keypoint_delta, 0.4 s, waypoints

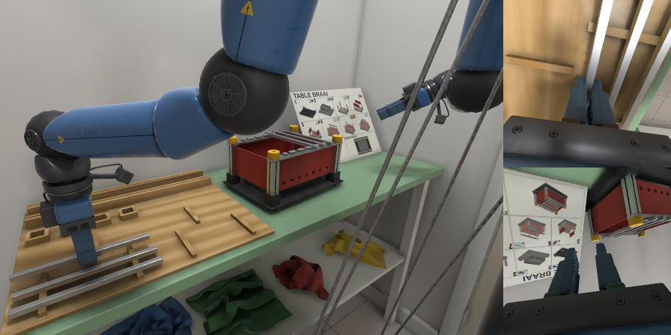R 414 145 872, -81 51 28, -33 0 -94, 26. L -301 326 415, 0 100 0, 55 0 -83, 9. Base. Camera 362, 0 35 94, 100 0 0

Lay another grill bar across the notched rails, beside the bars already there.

R501500500 L534454532492501506506500493 B500500500
